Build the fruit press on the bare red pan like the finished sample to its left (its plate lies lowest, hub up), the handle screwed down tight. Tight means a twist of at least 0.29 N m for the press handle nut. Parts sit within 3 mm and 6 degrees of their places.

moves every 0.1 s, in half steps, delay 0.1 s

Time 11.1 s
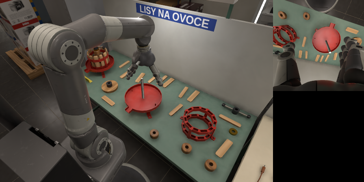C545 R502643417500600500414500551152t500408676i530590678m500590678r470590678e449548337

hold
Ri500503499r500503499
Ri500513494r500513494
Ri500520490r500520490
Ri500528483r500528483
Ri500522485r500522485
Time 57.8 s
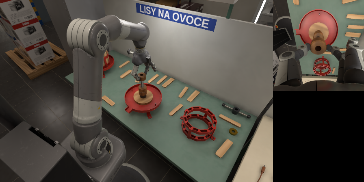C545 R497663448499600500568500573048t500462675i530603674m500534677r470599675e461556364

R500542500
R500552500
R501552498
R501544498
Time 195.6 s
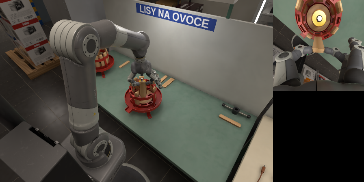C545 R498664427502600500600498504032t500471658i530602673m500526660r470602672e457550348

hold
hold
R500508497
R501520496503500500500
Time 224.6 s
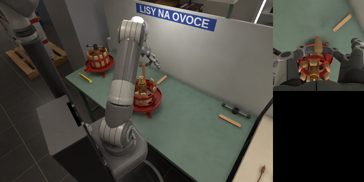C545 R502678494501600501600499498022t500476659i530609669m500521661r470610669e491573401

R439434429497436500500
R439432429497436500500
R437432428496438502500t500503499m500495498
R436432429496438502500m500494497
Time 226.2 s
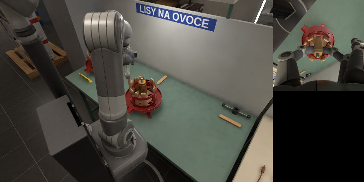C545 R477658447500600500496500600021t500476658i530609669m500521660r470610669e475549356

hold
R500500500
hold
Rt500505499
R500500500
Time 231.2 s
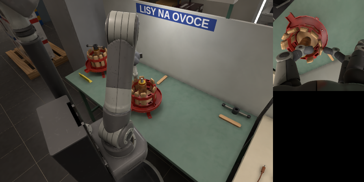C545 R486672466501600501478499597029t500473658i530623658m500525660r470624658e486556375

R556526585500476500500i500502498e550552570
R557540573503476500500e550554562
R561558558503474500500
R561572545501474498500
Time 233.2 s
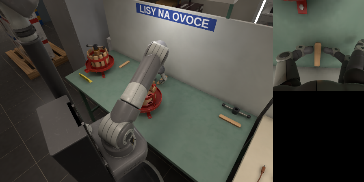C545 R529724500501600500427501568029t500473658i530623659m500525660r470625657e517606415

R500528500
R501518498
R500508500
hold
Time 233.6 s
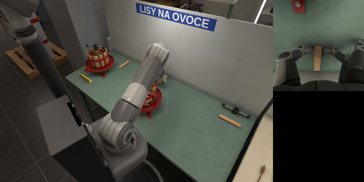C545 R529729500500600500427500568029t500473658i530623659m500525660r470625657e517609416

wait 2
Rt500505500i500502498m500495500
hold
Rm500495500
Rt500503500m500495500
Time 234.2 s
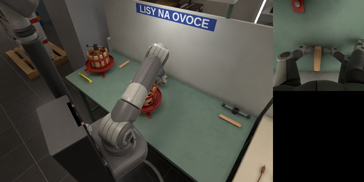C545 R529729500500600500427500568025t500474658i530622659m500523660r470625657e517610416

Rt500503500m500495500
Rt500499500m500499500
Rt500500499i500502498m500497499r500498502
Ri500499501m500497498r500494505
R500496497t500502499i500497503m500496498r500493506
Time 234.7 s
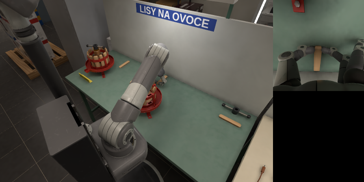C545 R529729500500600500427500568018t500477658i530622660m500519660r470625657e517609416

R497488495i500496503r500493505
R492472491m500497499r500493505
R489456489t500503499i500497502r500493505
R490440487i500495503r500494505
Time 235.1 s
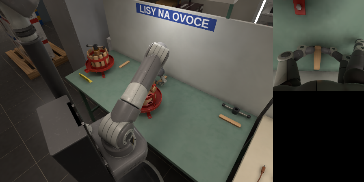C545 R528726499500600500427500568018t500476658i530617663m500518660r470616664e517606415

R492426491i500495504r500495503
R498422499i500495504
R508424509
R525438527i500499500m500496498
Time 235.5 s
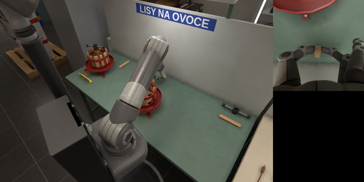C545 R526711498500600501427500568018t500477658i530612667m500518660r470609669e515596410

R544458550t500502499i500502498
R552480556i500501499
R549494551i500499501
R536500538
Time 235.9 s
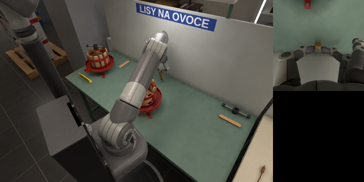C545 R535701507500600500427500568018t500477658i530612667m500518660r470609668e515602414

R521504525
R513506513
hold
hold
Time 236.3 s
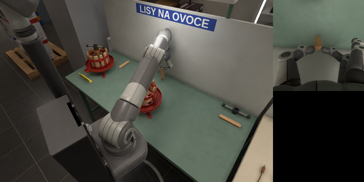C545 R540700513500600500427500568018t500477658i530610669m500518660r470609668e514612419

hold
R501512498t500501499m500498499
R501518498t500500501m500499500
R500520500t500499500m500501500
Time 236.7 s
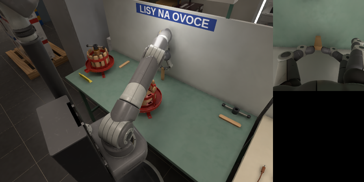C545 R540701513500600501427500568019t500477658i530610669m500519660r470609668e514612419

R501520498
R500512497m500499500
R501494493
R500476487500504500500m500498500
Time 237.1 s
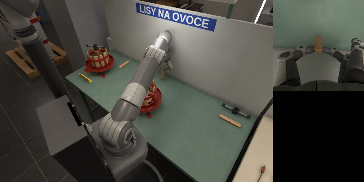C545 R540703512500600500427500568023t500475658i530610669m500521661r470609668e514613419

R498464480500508500500t500502500m500497499
R495450455500514500500
R492438430500522500500m500496499
R493426415500526500500t500502499m500496498e507394424
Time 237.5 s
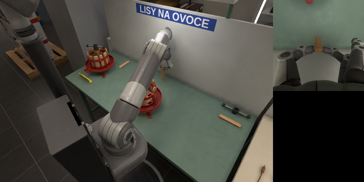C545 R540695505500600500433500574023t500475659i530610669m500521661r470609668e515603414

R492424410500528500500e499400418
R490424406499530502500m500496498
R489422404499532502500t500503499m500495498
R490422406497532500500
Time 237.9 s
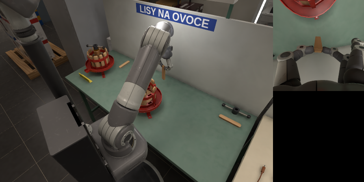C545 R538678485501600501451499587022t500475659i530610669m500520661r470609668e514580396

R492424407496530502500
R488426409498530503500m500495498
R481430411499530502500t500503498
R459446419499530502500m500494497
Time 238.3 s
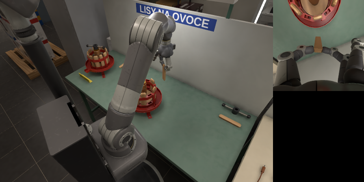C545 R535662464501600501473499596022t500475659i530610669m500520661r470609668e505563377

R433468430496530502500
R428488446496524502500
R439500465499518502500t500504498
R462510480499512502500t500504499
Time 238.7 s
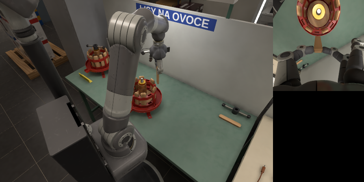C545 R522656450501600501493499600022t500475658i530610669m500520660r470609668e491553363

R485514493m500493498
R497514500m500493497
R500510500
hold
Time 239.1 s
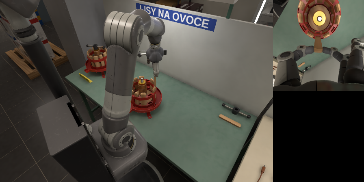C545 R518659449500600500496500600021t500475658i530610669m500520661r470609668e488552362

Rt500504498
hold
hold
R500504500m500492496
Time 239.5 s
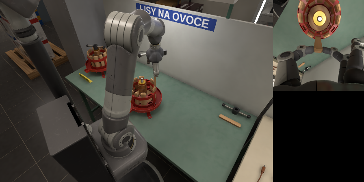C545 R518659448500600500496500600021t500475658i530610669m500520660r470609668e488552362

R499512502t500505498
R499518502503500500500
R500522500
R501520498
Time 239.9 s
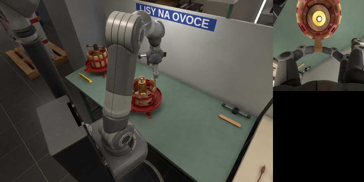C545 R518662449500600501496499600021t500475658i530610669m500520660r470609668e489552362

R500518500
hold
hold
Rm500491496
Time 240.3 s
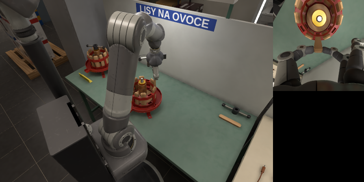C545 R518665449500600501496499600021t500475658i530610669m500520660r470609668e490553363

hold
R500502500
R503510500499500502500
R503520500
R504532501500500503500
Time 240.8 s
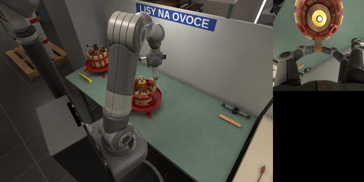C545 R518666449500600501496499600021t500475658i530610669m500520660r470609668e491553364

R503544500t500506498
R501552498
R498550499
R498538499
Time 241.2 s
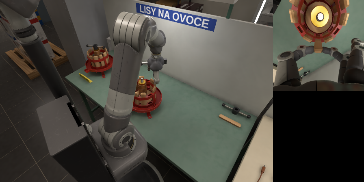C545 R519675449499600501496499600021t500476658i530610669m500520660r470609668e494555367

R500526500
hold
R501502498m500490496
Rm500490495
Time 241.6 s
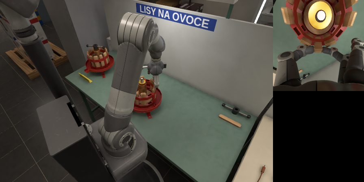C545 R519681449499600501496499600021t500476658i530610669m500520660r470609668e497557370

hold
hold
Rt500500498m500495496
R500500500m500496496
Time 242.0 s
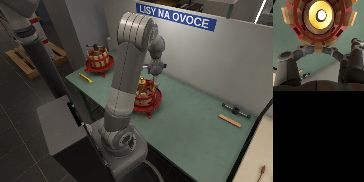C545 R519681449499600501496499600021t500476658i530610669m500520660r470609668e496556369

Rt500499498m500497496
Rt500499498m500498497
Rt500499499m500499498
Rm500500499
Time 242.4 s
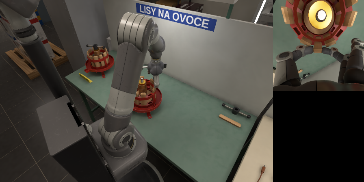C545 R519681449499600501496499600023t500473657i530610669m500519658r470609668e497557370

Rt500499500m500501500
Rt500499501m500502501
Rm500502501
Rm500502502
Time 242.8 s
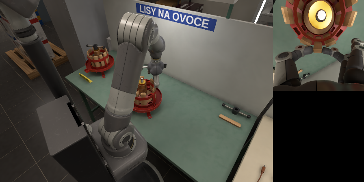C545 R519681449499600501496499600025t500472656i530610669m500520657r470609668e497557370

Rt500501501i500505496m500504502r500506496
Ri500510492r500510493
Ri500512491r500511493
R500494500i500510492r500509494
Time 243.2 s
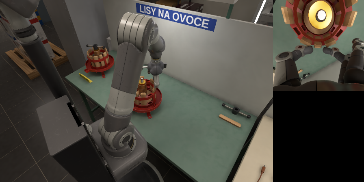C545 R519681449499600501496499600028t500472658i530612667m500523659r470612667e496556370

R504478498500504500500r500506495
R514472496500514500500i500502498r500503497
R537492486500540500500i500504496r500503497
R560516479500562500500r500503497
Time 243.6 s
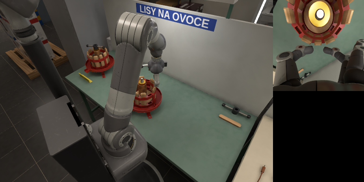C545 R520678449499600501499499600029t500472658i530621660m500525660r470622660e495556368

R570528476499572502500
R571528475500576500500r500505496
R571528475500576500500r500503497
R571528475500576500500r500504496
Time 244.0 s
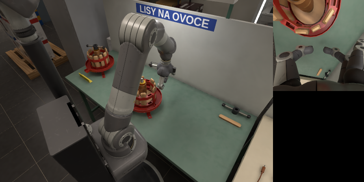C545 R535682443499600502552499586029t500472658i530621660m500525660r470621660e499557369

R571530475500576500500
R571530475500576497500
R571530475500576497500
R571528475500576500500
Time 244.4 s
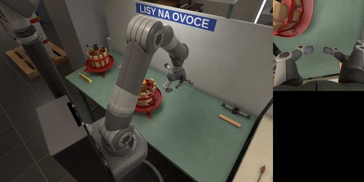C545 R551689437500600501591500542029t500472658i530621660m500525660r470625657e504560373

R571530475500576500500
R571530475498574499500
R570530476498574499500
R571528475501576498500
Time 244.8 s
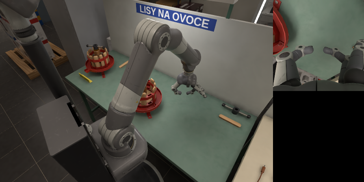C545 R566696432500600500599500484029t500472658i530621660m500525660r470625657e510565377

R571528475501576498500
R571528475500576497500
R570530476498576499500e535534520
R570530476500574500500
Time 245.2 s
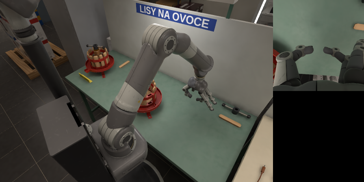C545 R580701427500600500578500437029t500472658i530621660m500525660r470625657e517572383

R572530473501574498500
R572530473501576498500
R571528475501576498500
R573530476500576500500
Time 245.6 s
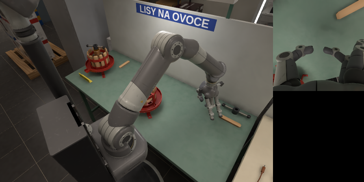C545 R598709420500600500523500403029t500472658i530621660m500525660r470625657e526581387

R571530475500576500500
R571530475500574497500
R568528475500572497500
R560524479501564498500
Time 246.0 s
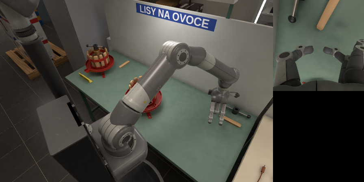C545 R614715415500600499464499407029t500472658i530621660m500525660r470625657e534594391

R544518486501546498500
R526510490501528498500
R511504496
hold
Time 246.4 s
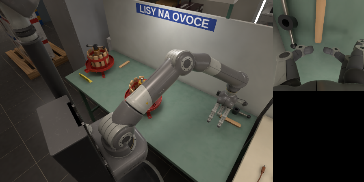C545 R624720411499600500433500426029t500472658i530621660m500525660r470625657e539603392

hold
hold
R500512500
R500526500
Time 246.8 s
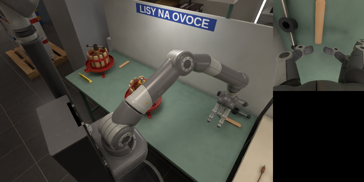C545 R625720411500600500432500426029t500472658i530621660m500525660r470625657e540604392

R500536500
R500534500
R500526500
R500520500
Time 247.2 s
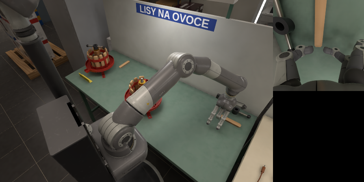C545 R625726411500600500432500426029t500472658i530621660m500525660r470625657e541607393

R500510500
hold
hold
Rt500504500i500503497m500496500
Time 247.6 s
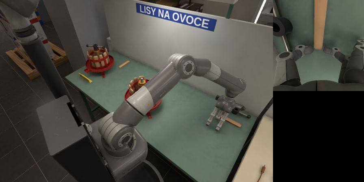C545 R625729411500600500432500426029t500472658i530621660m500525660r470625657e542609393

Rt500505500m500495500
Rt500505500
Rt500504500i500504496m500495500
Rt500503500m500495500
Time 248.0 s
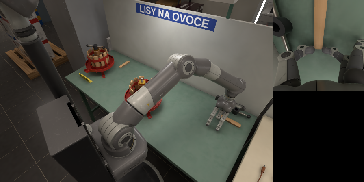C545 R625729411500600500432500426020t500477658i530620661m500520660r470625657e542609393

Rt500503500
Rt500500499i500504497m500498499r500499501
Ri500501499m500497498r500494505
R500500500t500500498i500498501r500493506
R500492500t500503498i500496503m500496498r500492506
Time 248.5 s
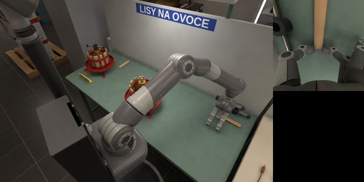C545 R625729411500600500432500426018t500477658i530622660m500519660r470623658e542609393

R501480498t500503499i500493505r500493506
R504464495i500492506r500493505
R510450490i500492505m500496499r500493505
R520434480497502500500
